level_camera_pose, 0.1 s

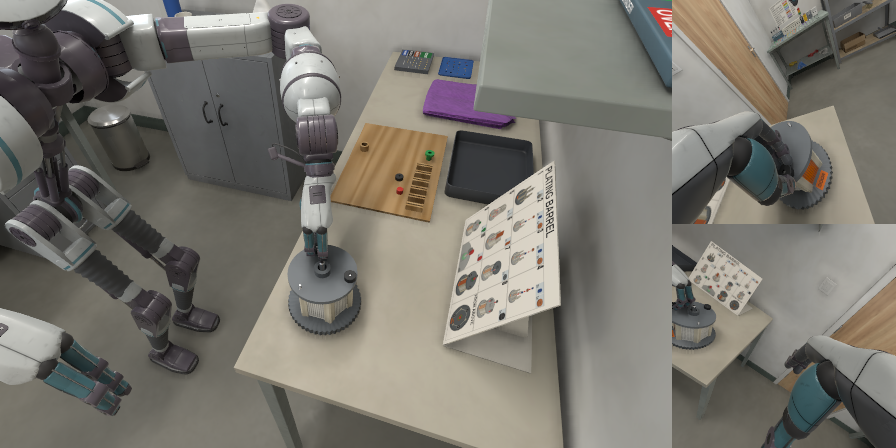R -362 504 194, 0 100 0, 96 0 -27, 119, tips 21 -14 152, 30 130 154, 6 130 155. L -58 690 578, 0 100 1, -10 -1 99, 17, tips 23 -40 153, 33 -76 154, 8 -77 154. Base. Camera 844, -1 73 68, 100 2 0
R410626298500600500596500473119t500500500i500500500m500500500 L486672394500600501490499599017t500500500i500500500m500500500 B500500500

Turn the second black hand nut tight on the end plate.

L486672394500600500519500598002t501467486i498514495m499516493
